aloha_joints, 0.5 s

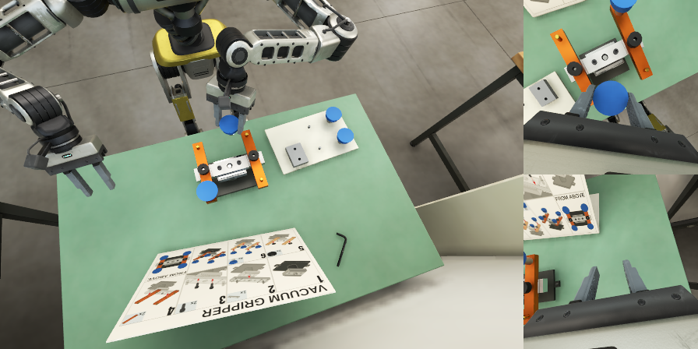R joints 62 72 -56 118 -117 74 42, 491 -318 187, 58 2 -82, 4 -100 0, 43. L joints 79 29 -72 117 -107 92 44, 411 33 184, 26 -20 -94, -63 -78 -1, 55. Torso joints 415. Base. Camera 758 -6 762, -30 13 -94, 30 95 4
[1.386, 0.509, -1.259, 2.034, -1.866, 1.607, 0.777, 0.50, 1.079, 1.259, -0.975, 2.059, -2.047, 1.284, 0.736, 0.40, 0.415, 0.000, 0.000, 0.000]

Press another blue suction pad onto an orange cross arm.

[1.414, 0.202, -1.314, 1.781, -1.898, 1.558, 0.671, 0.41, 1.080, 1.258, -0.974, 2.059, -2.047, 1.284, 0.736, 0.40, 0.415, 0.000, 0.000, 0.000]
